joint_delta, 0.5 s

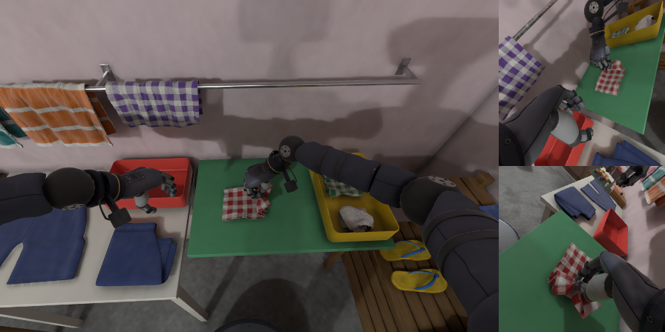R joints 60 22 -82 71 89 -55 -54, 539 -30 885, 4 -10 -99, -5 99 -10, 0, tips 16 46 121, 22 55 125, 4 55 124, -12 51 122, -28 53 109. L joints 97 74 -124 128 48 -30 38, 438 229 1013, 7 -5 -100, -80 60 -9, 44, tips 15 -17 124, 21 -76 125, 4 -76 125, -13 -76 121, -28 -78 109. Torso joints 819. Base. Head 0 50. Camera 127 0 1526, 64 0 -77, 0 -100 0

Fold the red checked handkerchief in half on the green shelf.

R529409446458406475613500t502511495i498488496m500496498r500500500l500499500 L500500500500500500500501t500500500i500500500m500500500r500500500 B500500500 E501500
